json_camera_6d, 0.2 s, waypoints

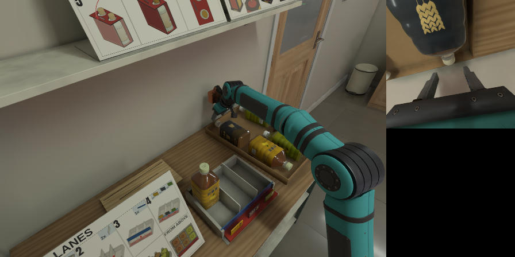R 137 -70 1133, -22 48 85, -78 44 -44, 60. Camera 769, -7 -77 -63
{"arm": {"position": [0.137, -0.070, 1.133], "rotation": [0.583, 0.763, -0.279, -0.783, 0.436, -0.443], "gripper": 0.060}}

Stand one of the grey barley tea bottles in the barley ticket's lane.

{"arm": {"position": [0.139, -0.040, 1.157], "rotation": [0.586, 0.761, -0.278, -0.781, 0.437, -0.447], "gripper": 0.060}}
